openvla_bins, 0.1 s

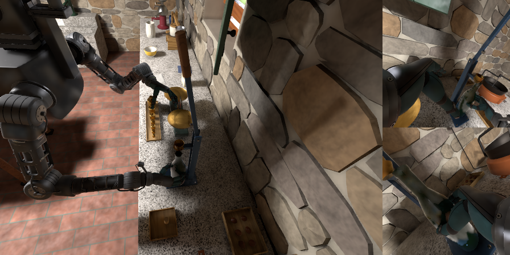R -71 212 881, 55 -33 76, 79 50 -35, 68, tips 15 7 124, 20 90 126, 3 90 125, -13 90 122. L -139 -111 880, 8 100 -5, -100 8 1, 96, tips 15 12 123, 21 -106 124, 4 -106 125, -13 -107 122. Base. Camera 962, 8 -65 -75

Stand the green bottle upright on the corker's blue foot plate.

128 124 132 128 128 128 141 128 128 128 128 128 128 128 128 128 128 128 128 128 128 128 128 128 128 255 128 128 128 128 128 128 128 128 128 128 128 128 128 128 128
